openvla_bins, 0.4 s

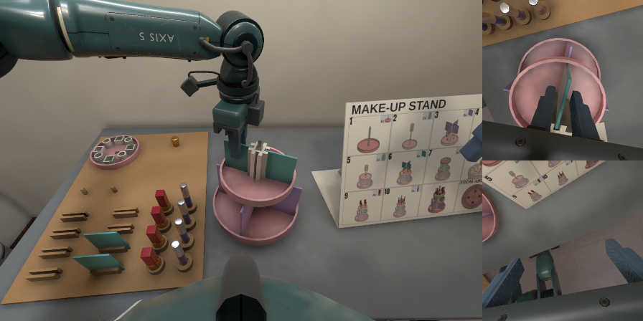R 351 -7 262, 1 72 70, 99 10 -12, 110. L -6 -26 455, 0 71 70, 37 -65 66, 21. Base. Camera 499, 0 -71 -70

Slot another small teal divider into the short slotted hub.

128 128 128 128 128 128 255 113 111 101 129 122 122 49 128 128 128
